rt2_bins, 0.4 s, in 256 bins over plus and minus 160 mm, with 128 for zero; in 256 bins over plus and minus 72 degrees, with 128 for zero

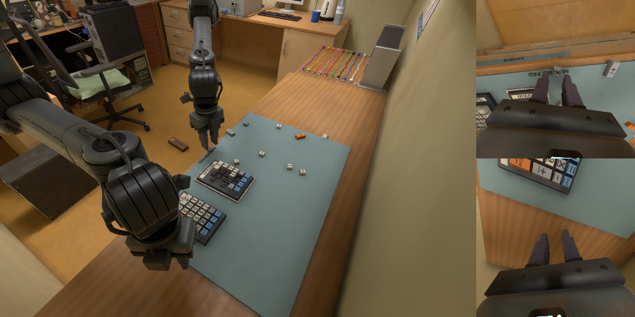R 347 -270 100, 0 1 -100, 87 49 0, 28. L 165 81 53, 0 0 -100, 29 96 0, 28. Base. Camera 526 -348 537, -35 61 -71, 85 52 2

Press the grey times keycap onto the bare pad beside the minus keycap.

0 128 128 128 128 128 128 179 125 130 125 128 128 127 178 128 128 128
